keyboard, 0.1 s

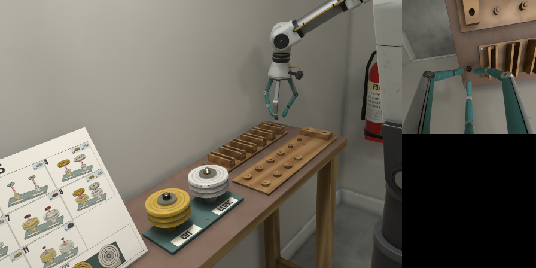R 235 476 1219, -6 100 6, -99 -6 -14, 30, tips 0 -22 200, 19 11 199, -18 11 199. Base. Camera 515, -4 39 92, 99 10 0

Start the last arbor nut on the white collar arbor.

> f6 q1
